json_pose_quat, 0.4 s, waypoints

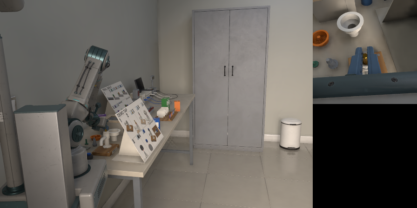R 641 -47 139, 75 -31 -58, -39 -92 0, 8. Base. Camera -1037 -361 654, 97 1 -22, 0 -100 -4
{"arm": {"position": [0.641, -0.047, 0.139], "rotation": [0.090, 0.871, -0.175, 0.450], "gripper": 0.008}, "base": [0.000, 0.000, 0.000]}

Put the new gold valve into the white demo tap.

{"arm": {"position": [0.640, -0.047, 0.138], "rotation": [0.092, 0.873, -0.174, 0.446], "gripper": 0.030}}
